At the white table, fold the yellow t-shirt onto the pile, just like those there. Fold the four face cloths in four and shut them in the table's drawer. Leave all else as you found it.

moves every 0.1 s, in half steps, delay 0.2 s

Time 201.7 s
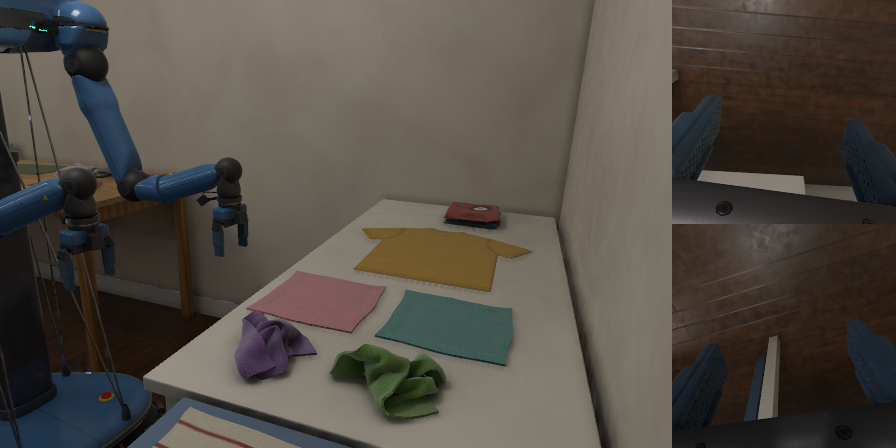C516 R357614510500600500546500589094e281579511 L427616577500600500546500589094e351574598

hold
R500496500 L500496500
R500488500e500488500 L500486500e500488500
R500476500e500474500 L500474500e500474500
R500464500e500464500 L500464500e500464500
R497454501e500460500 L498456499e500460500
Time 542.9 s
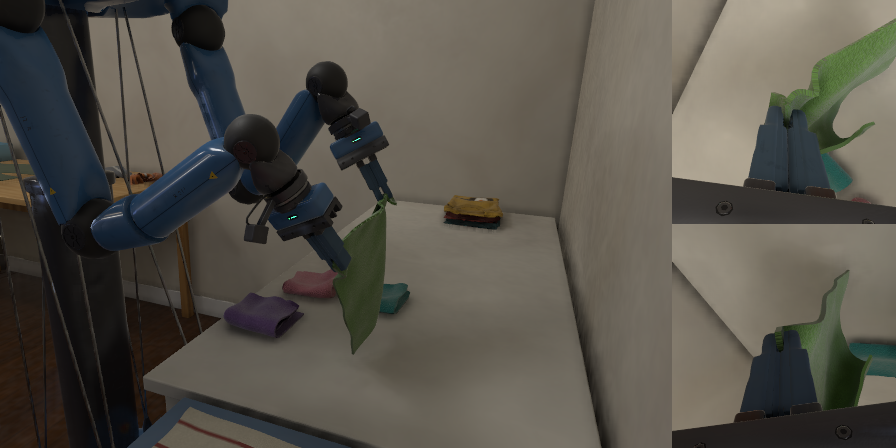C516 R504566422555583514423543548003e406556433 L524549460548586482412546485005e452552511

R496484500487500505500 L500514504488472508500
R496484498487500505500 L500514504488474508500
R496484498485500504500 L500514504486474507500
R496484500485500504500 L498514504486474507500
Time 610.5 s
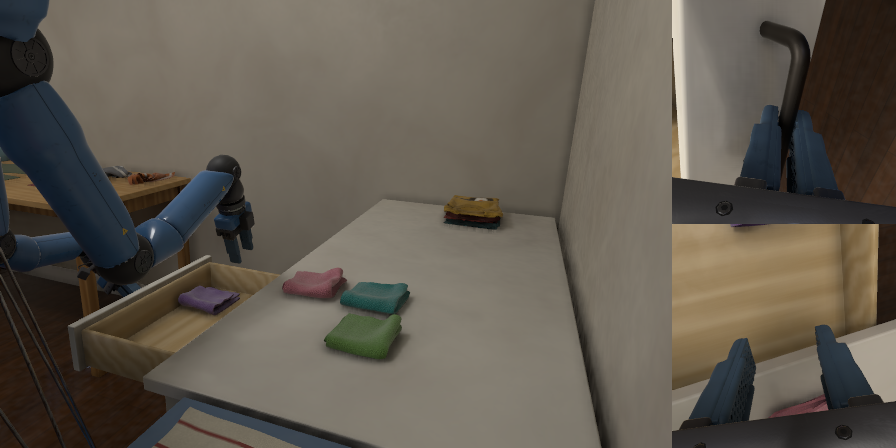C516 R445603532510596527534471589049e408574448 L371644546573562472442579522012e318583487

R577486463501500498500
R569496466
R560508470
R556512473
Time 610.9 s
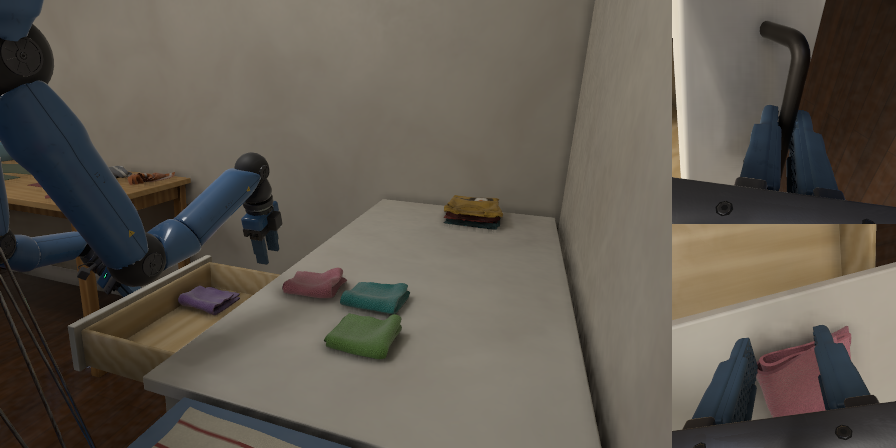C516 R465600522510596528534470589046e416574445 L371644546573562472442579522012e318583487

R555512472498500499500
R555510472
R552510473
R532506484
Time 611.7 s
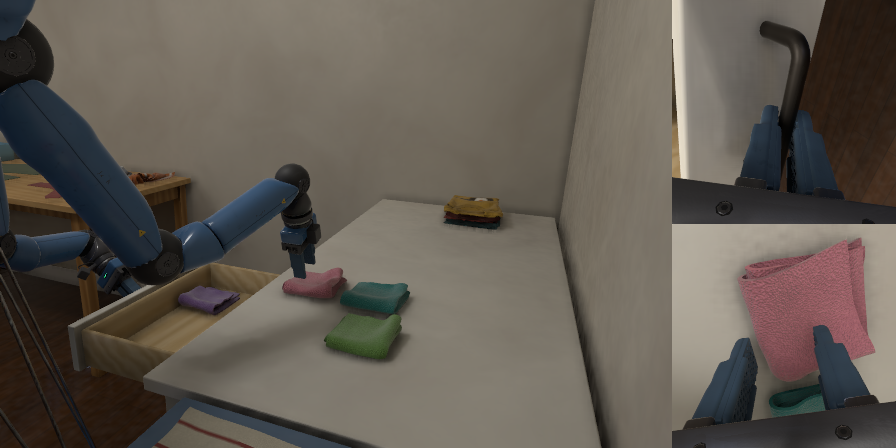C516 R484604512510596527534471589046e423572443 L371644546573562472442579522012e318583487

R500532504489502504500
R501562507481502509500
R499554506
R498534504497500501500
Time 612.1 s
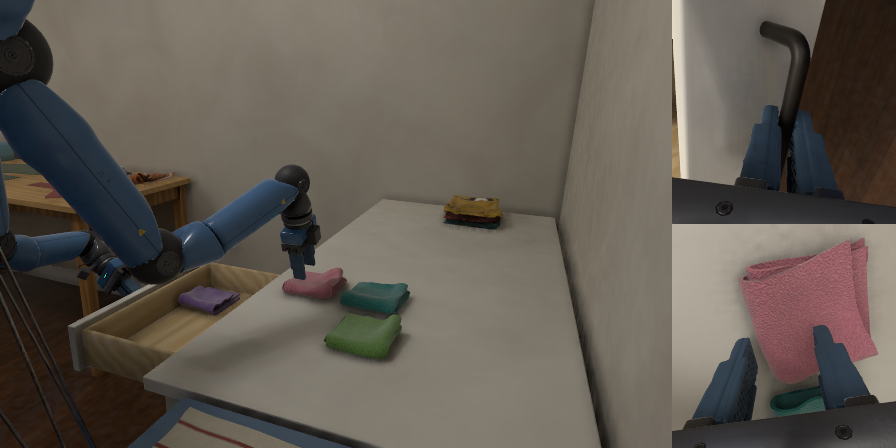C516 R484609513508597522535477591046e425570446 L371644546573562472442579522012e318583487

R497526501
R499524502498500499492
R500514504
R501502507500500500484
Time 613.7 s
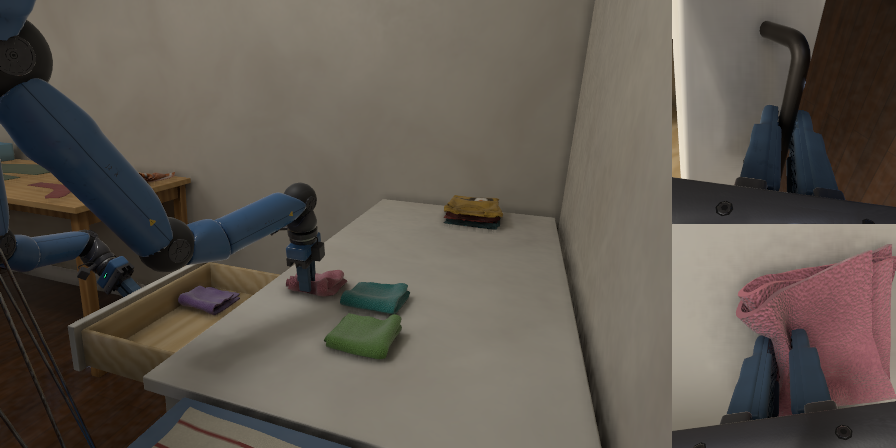C516 R486618517507598518536480591012e427568449 L371644546573562472442579522012e318583487

R500504500498500499494
R500504500500500500494
hold
hold
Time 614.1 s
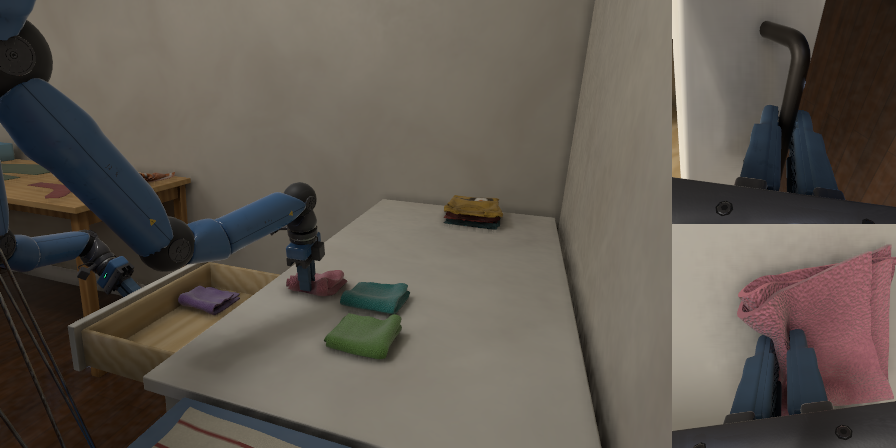C516 R486618517507598518536480591011e427568449 L371644546573562472442579522012e318583487

hold
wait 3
R500480504503500499500
R503456508508500497500
R505448509508498497500
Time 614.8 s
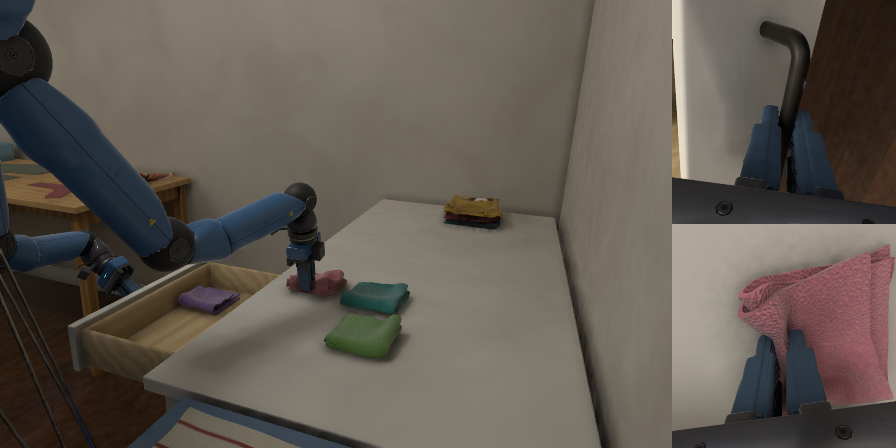C516 R486616518508598519536479591010e427568449 L371644546573562472442579522012e318583487

R502442510509498495500
R497430516512500492500
R492422523515502491500
R491418524516502490500
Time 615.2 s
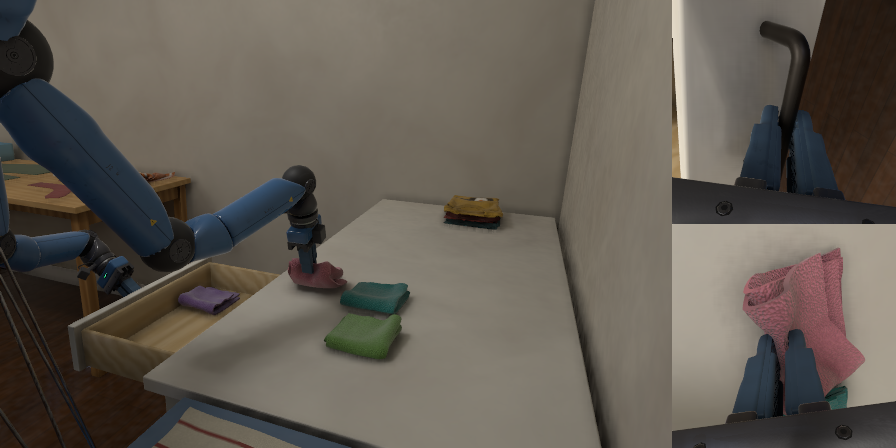C516 R486603520511596527534471589010e427568449 L371644546573562472442579522012e318583487

R486422525515500491500
R460454524511500496500
R431486525
R418502524
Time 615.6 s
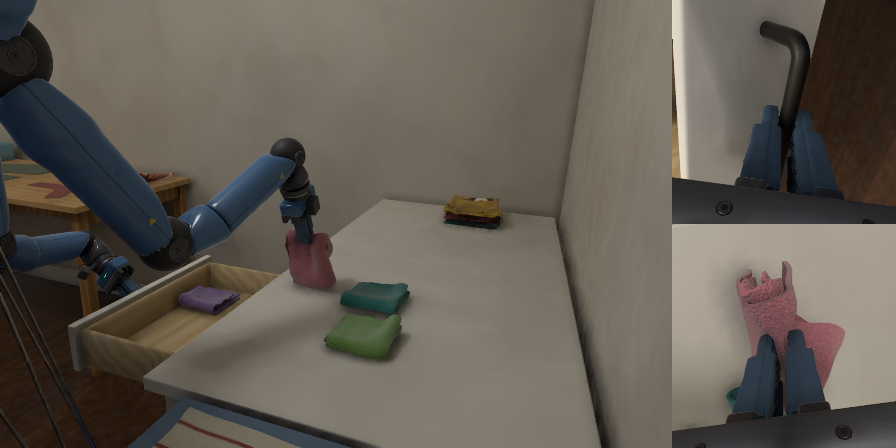C516 R482588525516592536533460586010e425568450 L371644546573562472442579522012e318583487

R415504522501498503500
R414504524
R416502525
R417502523
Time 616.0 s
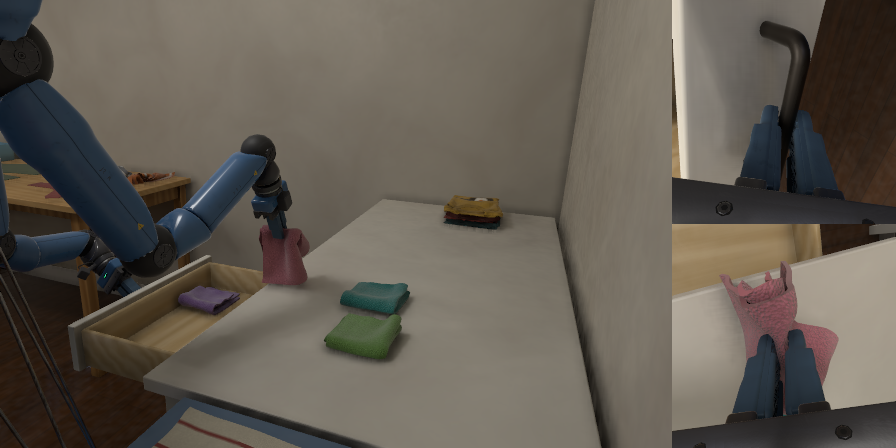C516 R466588530515592537533460586010e418571449 L371644546573562472442579522012e318583487

R418504524501498503500
R419512522
R421524519
R422528517500500500500
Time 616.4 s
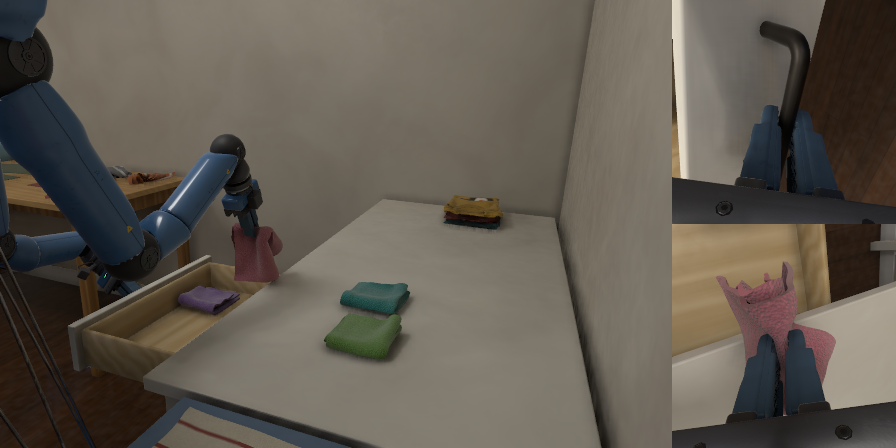C516 R445590535514592537533460586010e408574449 L371644546573562472442579522012e318583487

R421526519
R421526519
R422528517499500502500
R422528517
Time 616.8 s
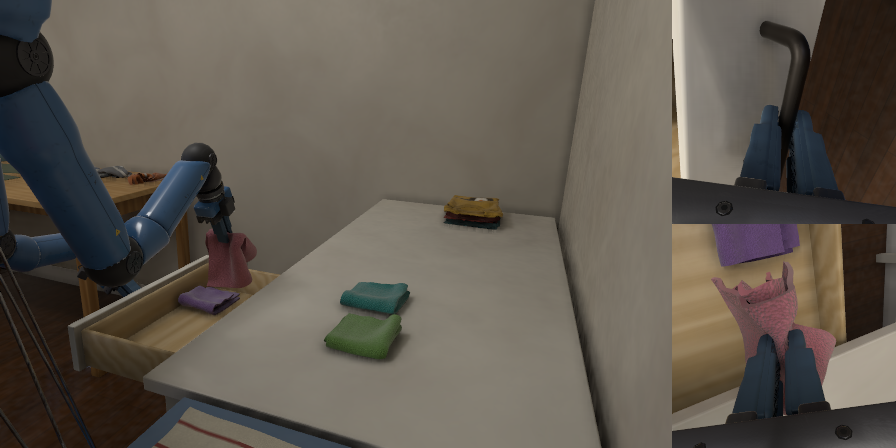C516 R428596539514592537533461586010e401576447 L371644546573562472442579522012e318583487

R424528518
R440538514497500501500
R458548509495500502500
R465552508495500502500
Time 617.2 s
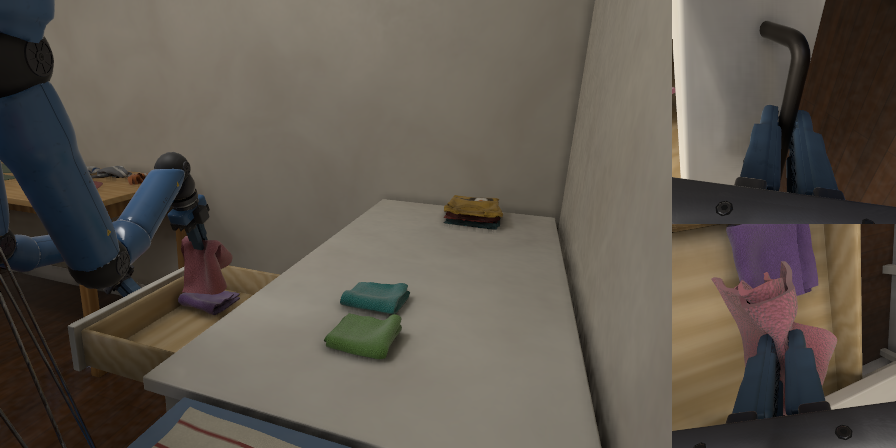C516 R412604542513593535534463586010e396576447 L371644546573562472442579522012e318583487

R469548505495500502500
R480528504
R493508501
hold
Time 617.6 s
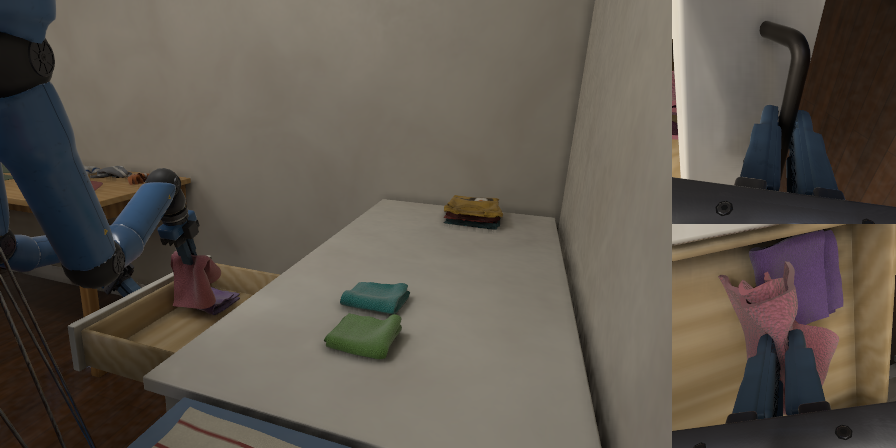C516 R406613544512594532534466588010e394576448 L371644546573562472442579522012e318583487

hold
hold
R499500502
hold
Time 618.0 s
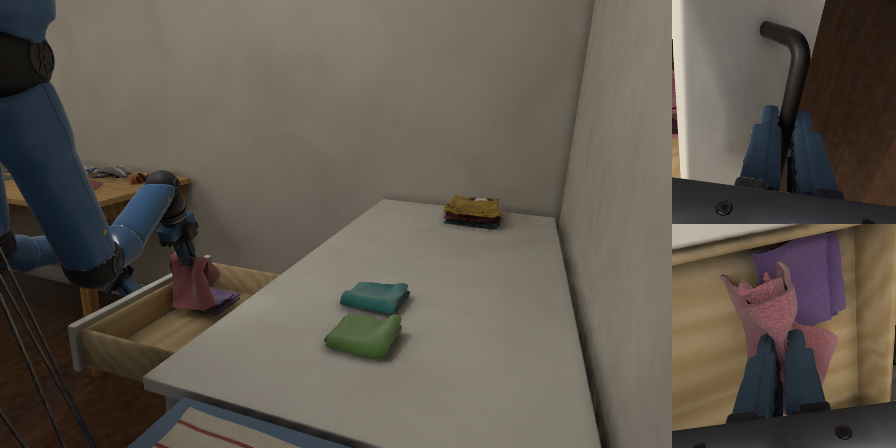C516 R406613543512594532534466588010e394576447 L371644546573562472442579522012e318583487

hold
hold
hold
hold
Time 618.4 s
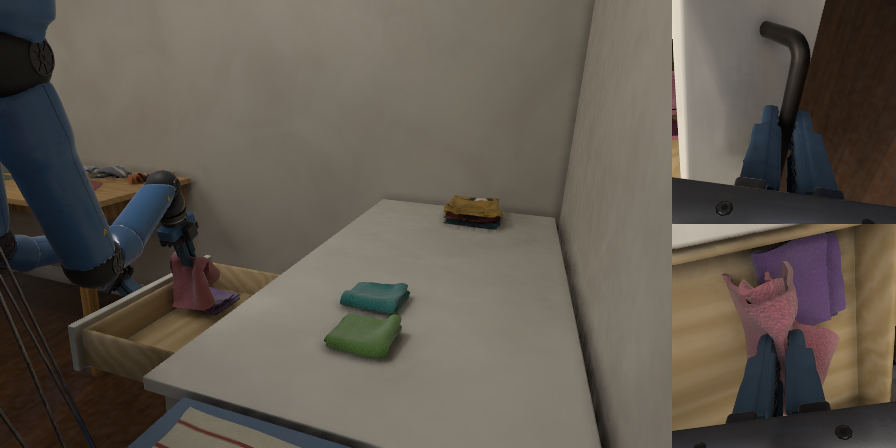C516 R406614544512594532534466588010e394576447 L371644546573562472442579522012e318583487

hold
hold
hold
hold
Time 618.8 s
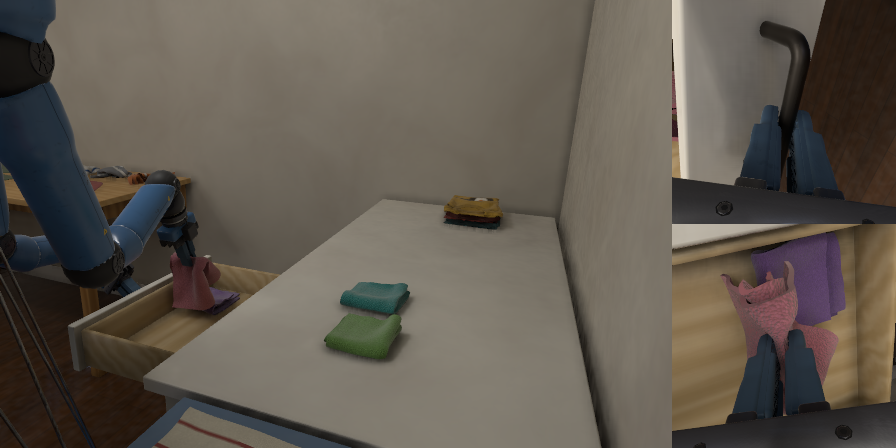C516 R406614544512594532534466588010e394576447 L371644546573562472442579522012e318583487

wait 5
R497502501
R497518501
R493536497
R485536471
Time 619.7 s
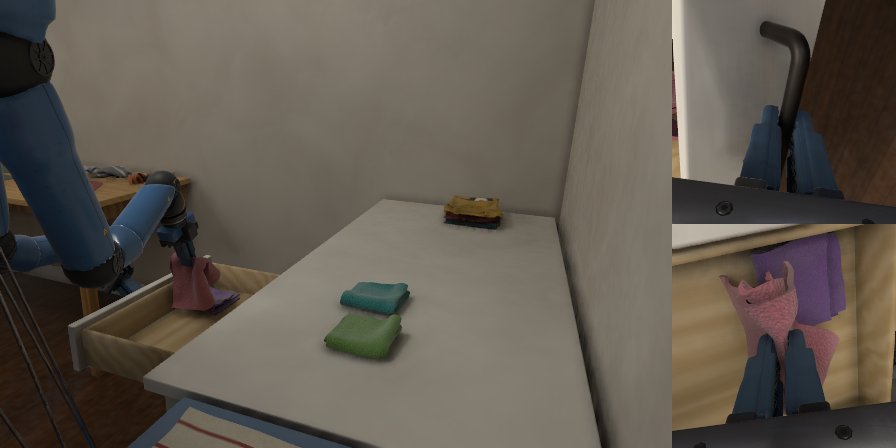C516 R406615544512594531534466588010e394576447 L371644546573562472442579522012e318583487

R476530443
R470532427
R469542424495500502500
R471554429491500505500
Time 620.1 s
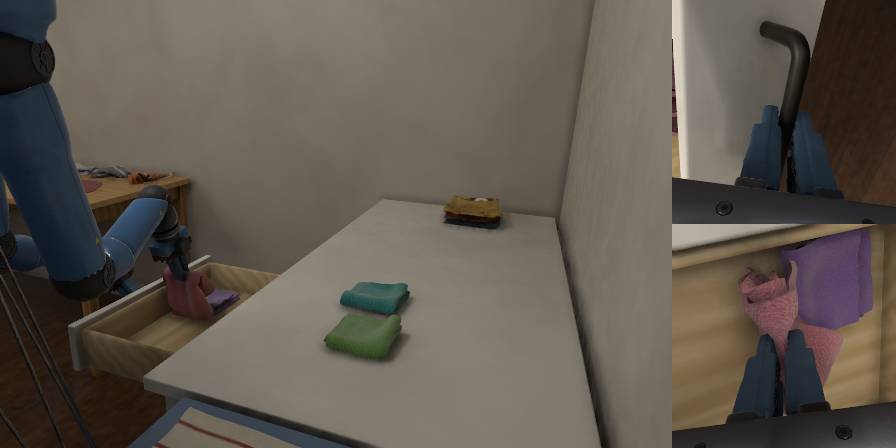C516 R402622535512594532534466588010e393579440 L371644546573562472442579522012e318583487

R472562436489498504500
R479562451484500506500
R485558465481500509500
R493550486481500507500
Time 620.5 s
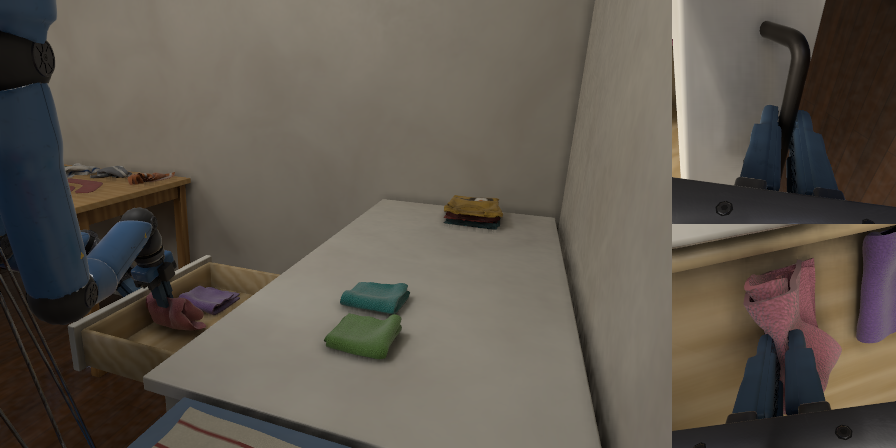C516 R396636519509597524535475590010e392582425 L371644546573562472442579522012e318583487

R501542503484500506500
R502530510487500505500
R502520510489500504500
R500510504
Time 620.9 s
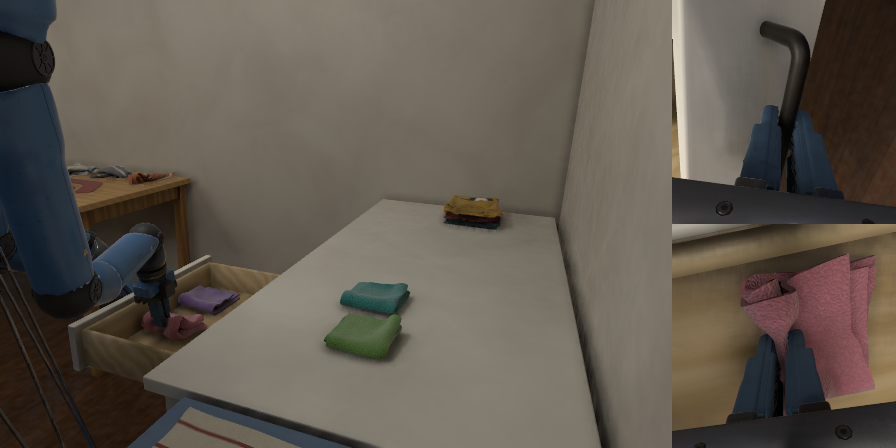C516 R396646518504599512536488593010e392581431 L371644546573562472442579522012e318583487

hold
hold
hold
R499504497498500499518
R499502497498500499540
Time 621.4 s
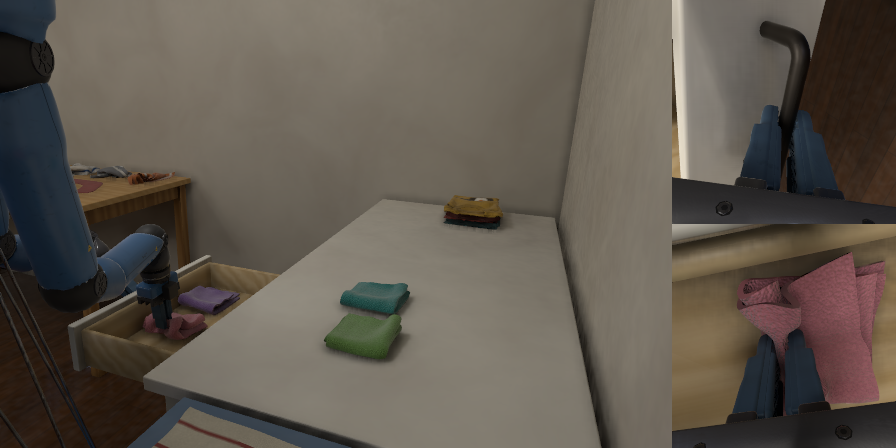C516 R396646518503599510536490593010e392581433 L371644546573562472442579522012e318583487

hold
R501498498
R503480499503500499500
R504458502506500496500
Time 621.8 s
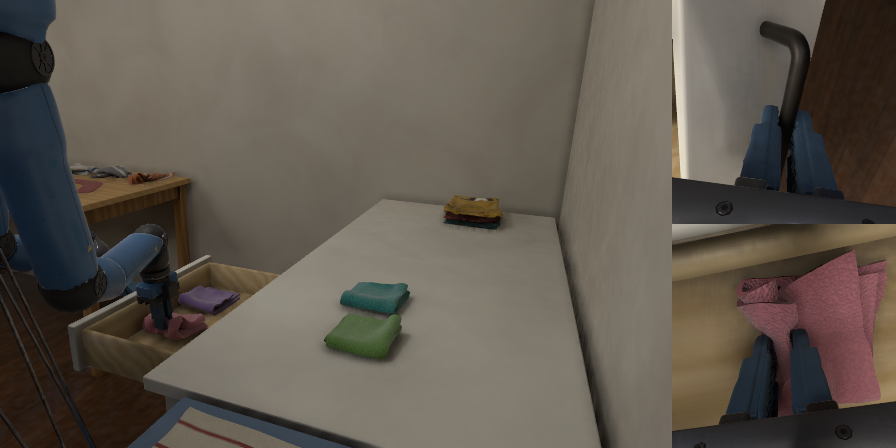C516 R396646518504600509536490593022e392581433 L371644546573562472442579522012e318583487

R504450502506500496500
R504448502508500497500
R505448503508500497500
R504454502506500496500
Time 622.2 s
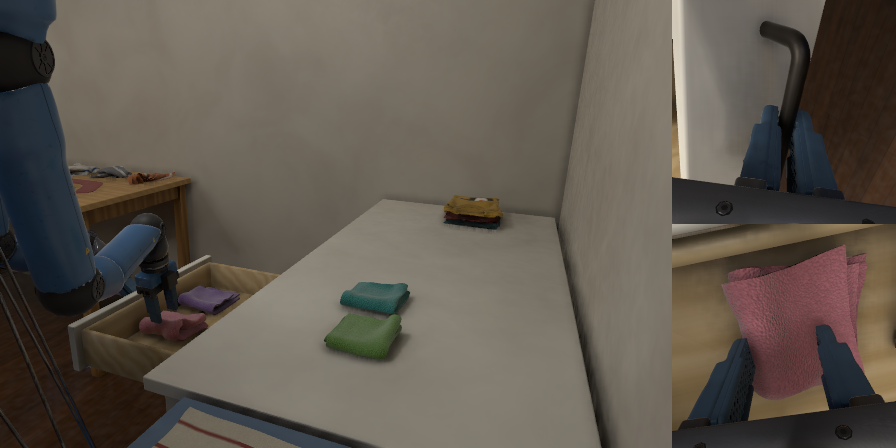C516 R397636518506599515535484592050e392582430 L371644546573562472442579522012e318583487

R501472503503500497500
hold
hold
hold
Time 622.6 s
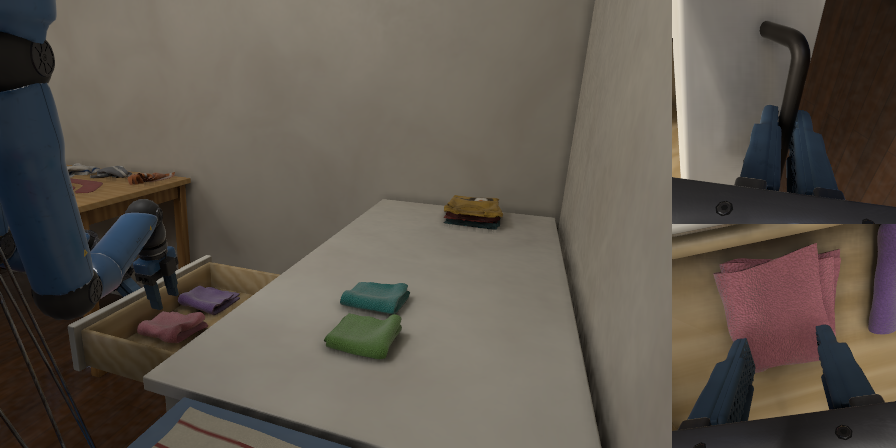C516 R398630518507598518535481592050e392582429 L371644546573562472442579522012e318583487

R526470486505500498500
R553442472511500496497
R562432465511500496500
R564432466511500496500
R564434466511500496500
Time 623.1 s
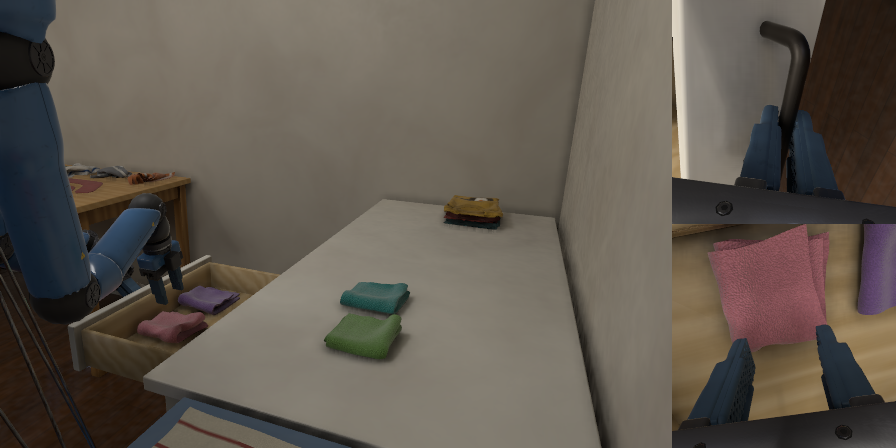C516 R405621514509597523535476591050e393583423 L371644546573562472442579522012e318583487

R562438465509502495500
R567458460504502495500
R575480453
R576488449497500497500
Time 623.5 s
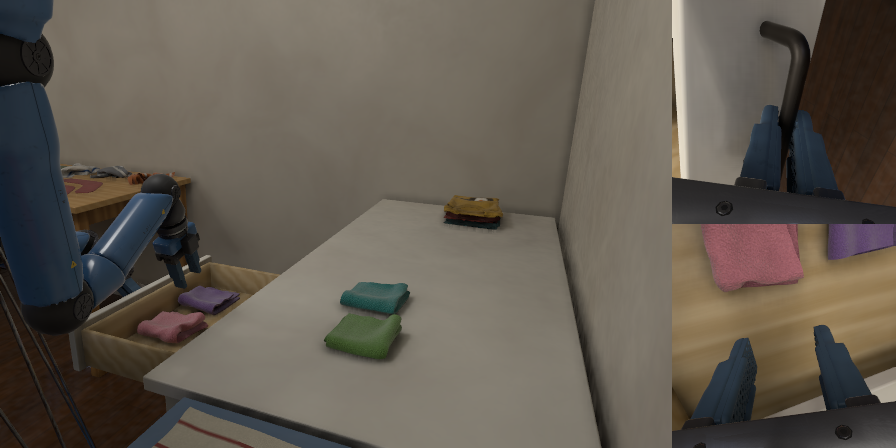C516 R420607507511595530534468588047e394583418 L371644546573562472442579522012e318583487

R575488451
R575488453497502497500
R575490451
R575488451
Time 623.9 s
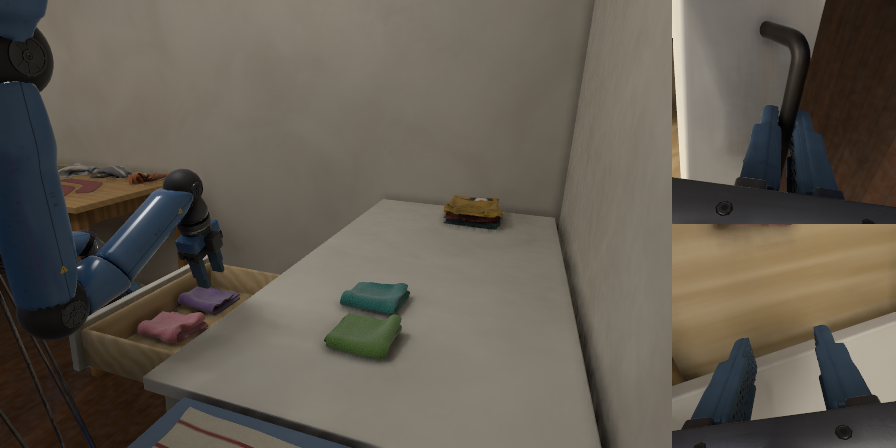C516 R437604495512595529534468588047e394583416 L371644546573562472442579522012e318583487

R575488451496500498500
R575488451
R575488453497502497500
R575488451
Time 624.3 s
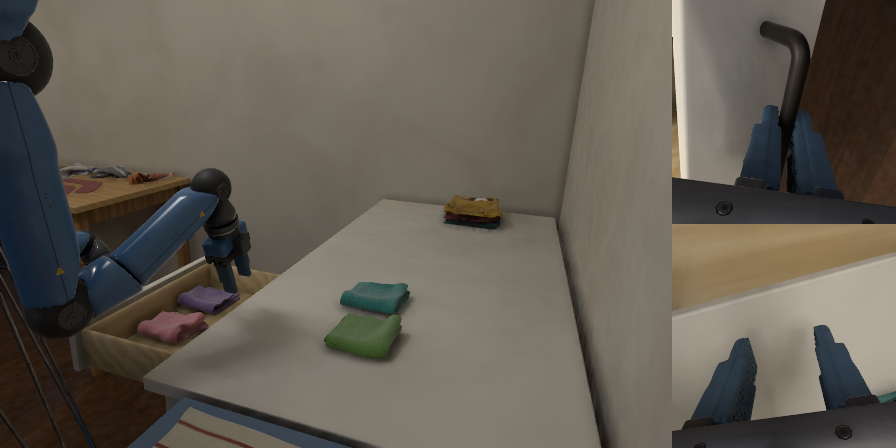C516 R452602486513595528534469589047e396583417 L371644546573562472442579522012e318583487

R575490453496502498500
R574496455
R572504458497500501500
R572508458497500503500
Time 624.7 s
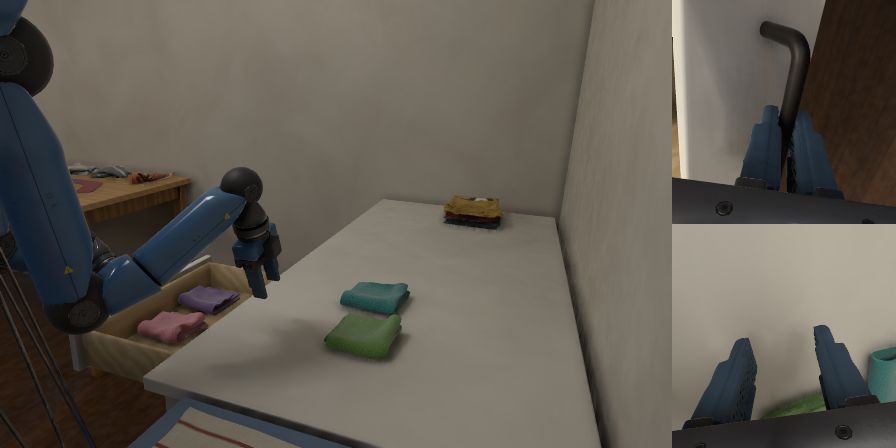C516 R471600474514595526535470589047e405582420 L371644546573562472442579522012e318583487

R572508458497500503500
R571508460
R571506460497498501500
R574506459497498503500
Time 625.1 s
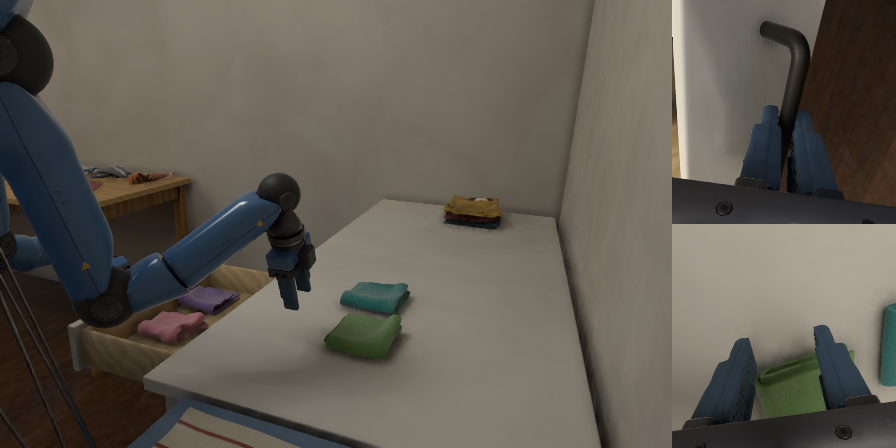C516 R488602464512596525535473590047e416580422 L371644546573562472442579522012e318583487

R572506458497500503500
R572506458
R566506462497500501500
R540504476
